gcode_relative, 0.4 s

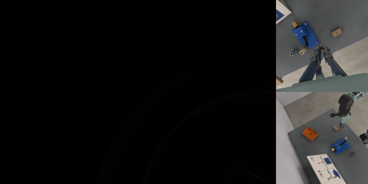R 559 -170 212, 0 -1 -100, -17 -98 1, 8. Camera 195 -194 544, 81 -7 -59, 2 -99 15

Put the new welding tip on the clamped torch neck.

G91 G1 X5.4 Y65.1 Z17.0 A0.0 B0.2 C12.2 S0.4
